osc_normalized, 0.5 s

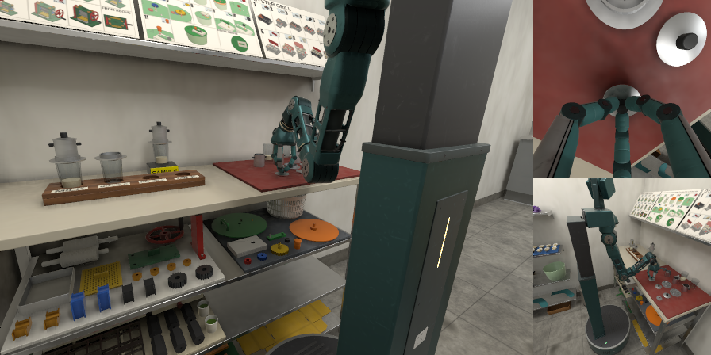R 437 -99 41, 0 -1 -100, -99 -14 0, 11, tips 0 -14 153, 12 7 153, -13 7 153. Base. Camera -342 496 266, 80 -54 -26, -55 -84 3

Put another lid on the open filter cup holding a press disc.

[0.183, -0.004, 0.206, 0.008, 0.009, 0.188, 1.00, 0.000, 0.021, -0.015, -0.030, -0.018, -0.023, 0.030, -0.018, -0.023, 0.000, 0.000, 0.000]
